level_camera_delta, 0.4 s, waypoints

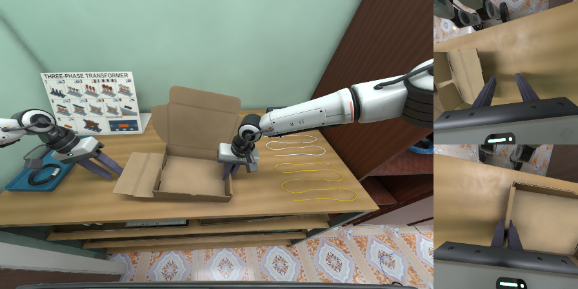R 40 507 298, -21 98 0, -98 -21 -1, 9. L -389 478 294, 29 96 0, -96 29 -3, 56. Base. Head 0 47. Camera 530, 0 73 68, 100 0 0

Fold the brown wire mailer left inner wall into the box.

R500506500500500497498 L520498502499497491500 B500500500 E500499
